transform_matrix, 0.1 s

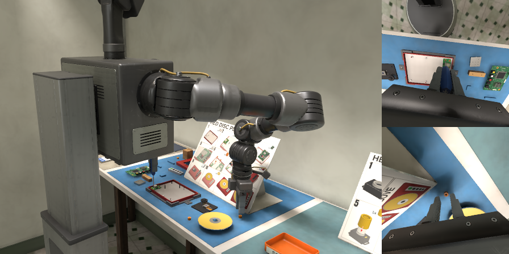R 402 -219 37, 0 0 -100, -57 -82 0, 24. L 298 158 109, 0 0 -100, 20 98 0, 19. Base. Camera -483 -906 622, 66 71 -25, 73 -68 1
right matrix: 0.823 -0.568 -0.002 0.402 -0.568 -0.823 0.004 -0.219 -0.004 -0.003 -1.000 0.037; gripper: 0.024
left matrix: -0.979 0.202 0.003 0.298 0.202 0.979 -0.004 0.158 -0.004 -0.003 -1.000 0.109; gripper: 0.019
base: 0.000 0.000 0.000

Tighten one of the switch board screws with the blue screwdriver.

right matrix: 0.823 -0.568 -0.002 0.402 -0.568 -0.823 0.004 -0.219 -0.004 -0.002 -1.000 0.037
left matrix: -0.968 0.251 0.001 0.297 0.251 0.968 0.001 0.158 -0.001 0.001 -1.000 0.113; gripper: 0.000
